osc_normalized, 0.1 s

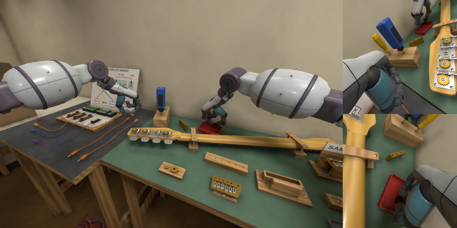R 871 -238 52, 0 -34 -94, 70 67 -24, 10, tips 24 36 134, 27 77 135, 9 56 79. L 905 202 97, 0 -1 -100, -56 83 -1, 0, tips 24 -47 133, 28 -69 135, 9 -55 84. Base. Head -1 26. Camera 272 -1 402, 90 -1 -44, -1 -100 0

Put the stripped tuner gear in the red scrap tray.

[0.010, 0.007, -0.039, 0.000, -0.014, 0.015, 1.00, 0.000, 0.000, 0.000, 0.000, 0.000, 0.000, 0.000, -0.002, 0.008, 0.000, 0.000, 0.000, 0.000, 0.000, 0.000, 0.99, 0.000, 0.000, 0.000, 0.000, 0.000, 0.000, 0.000, 0.000, 0.000, 0.000, 0.000, 0.000, 0.000, 0.000]
